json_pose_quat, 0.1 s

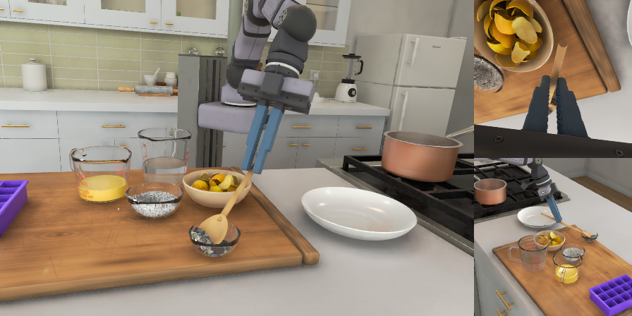R 375 -539 119, -5 -42 -90, 99 10 -11, 10. Camera 630 -1089 303, -44 85 -27, 88 48 6
{"arm": {"position": [0.375, -0.539, 0.119], "rotation": [0.123, 0.647, 0.731, -0.181], "gripper": 0.010}}

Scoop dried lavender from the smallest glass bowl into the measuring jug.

{"arm": {"position": [0.376, -0.529, 0.103], "rotation": [0.186, 0.645, 0.710, -0.213], "gripper": 0.000}}
